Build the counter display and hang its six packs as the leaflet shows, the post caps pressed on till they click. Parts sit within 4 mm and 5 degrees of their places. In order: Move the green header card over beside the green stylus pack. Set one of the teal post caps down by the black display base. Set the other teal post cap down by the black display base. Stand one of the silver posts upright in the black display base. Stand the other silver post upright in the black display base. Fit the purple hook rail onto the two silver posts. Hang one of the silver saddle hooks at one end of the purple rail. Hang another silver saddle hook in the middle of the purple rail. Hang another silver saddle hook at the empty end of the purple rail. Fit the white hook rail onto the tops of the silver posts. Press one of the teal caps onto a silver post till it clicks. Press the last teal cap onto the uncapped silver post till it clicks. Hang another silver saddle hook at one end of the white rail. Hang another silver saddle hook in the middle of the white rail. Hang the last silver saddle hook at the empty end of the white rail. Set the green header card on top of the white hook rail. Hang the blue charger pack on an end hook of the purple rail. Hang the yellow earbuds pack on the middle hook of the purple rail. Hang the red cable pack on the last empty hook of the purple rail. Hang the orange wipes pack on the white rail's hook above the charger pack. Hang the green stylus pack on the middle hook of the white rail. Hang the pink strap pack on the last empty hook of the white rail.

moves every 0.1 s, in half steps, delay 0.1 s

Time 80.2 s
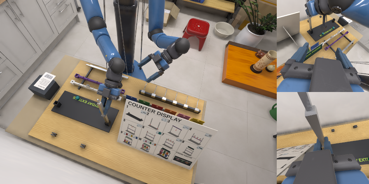C562 R466675314473558423406500533013e450647432 L514665366424556467461500592094e537672450

R500510500
R500508500
R499506498
R499506498
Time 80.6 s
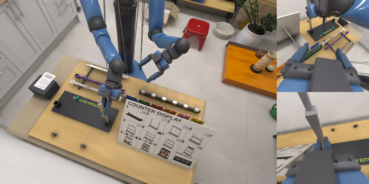C562 R466677314473558423406500533013e450647432 L514665366424556467461500592094e537672450

R499504498
R500504500
hold
hold
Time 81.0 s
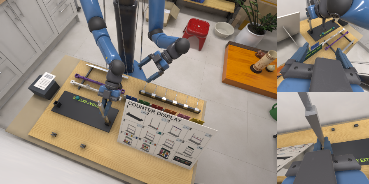C562 R466679314473558423406500533013e450647432 L514665366424556467461500592094e537672450

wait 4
R497500499500500500519
hold
hold
R500500500
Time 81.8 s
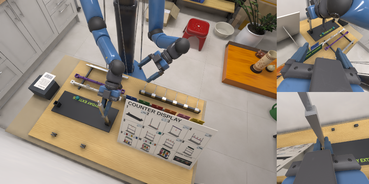C562 R466679313473558423406500533021e450647432 L514665366424556467461500592094e537672450

hold
hold
R502494506
R505486515
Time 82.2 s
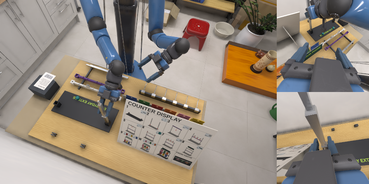C562 R466679313473557423406500533032e450647432 L514665366424556467461500592094e537672450

R509478527
R512472540
R507478552504506494503
R500492557508512485500
